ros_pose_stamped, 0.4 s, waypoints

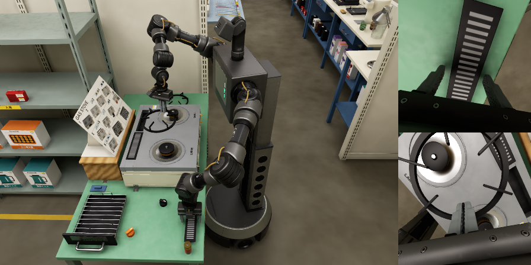R 448 -29 1194, 5 9 -99, 82 -58 -1, 3. L 407 472 872, 0 0 -100, -97 25 0, 74. Base. Camera 491 1264 2120, -14 -75 -65, -98 21 -4
right_pose: {position: {x: 0.4483, y: -0.0290, z: 1.1939}, orientation: {x: -0.886, y: -0.460, z: -0.042, w: 0.030}}
right_gripper: {position: 0.0033}
left_pose: {position: {x: 0.4074, y: 0.4719, z: 0.8720}, orientation: {x: -0.612, y: 0.791, z: -0.002, w: 0.001}}
left_gripper: {position: 0.0739}
base: {forward: 0.0000, left: 0.0000, turn_left: 0.000}

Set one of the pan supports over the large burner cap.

right_pose: {position: {x: 0.4505, y: 0.0576, z: 1.1077}, orientation: {x: -0.794, y: -0.603, z: -0.060, w: 0.043}}
right_gripper: {position: 0.0000}
left_pose: {position: {x: 0.4074, y: 0.4716, z: 0.8721}, orientation: {x: -0.612, y: 0.791, z: -0.002, w: 0.001}}
base: {forward: 0.0001, left: 0.0000, turn_left: 0.000}
